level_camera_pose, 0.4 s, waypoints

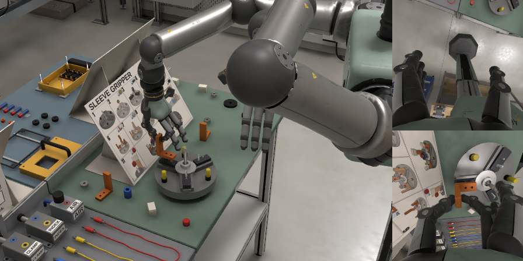R -122 963 1298, 5 100 -2, 89 -5 -45, 6, tips 0 -12 144, 23 78 145, 0 12 145, -23 78 145. L 138 679 959, 0 100 0, 24 0 97, 126, tips 0 76 145, 23 -74 147, 0 -74 147, -23 -74 147. Base. Camera 1119, 0 59 81, 100 1 0
R469741574505600498589495455006t500500500i500500500m500500500r500500500 L535670490500600500524500597126t500500500i500500500m500500500r500500500 B500500500

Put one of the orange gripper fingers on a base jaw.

R469742574504600499590496456000t500518490m500471484
